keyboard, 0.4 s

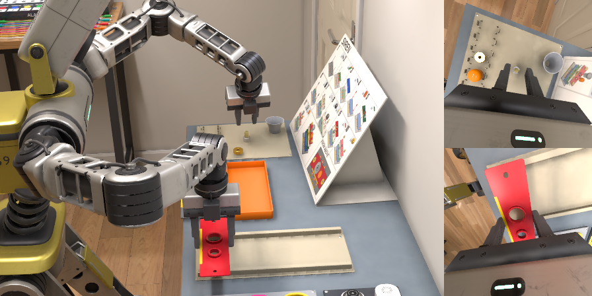R -56 853 1207, 0 100 0, 100 0 2, 57. L 26 846 1749, -5 89 45, 99 0 12, 32. Base. Camera 912, -2 47 88, 100 5 0

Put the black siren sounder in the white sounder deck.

R> x7 L> f1 w1 k6 l1
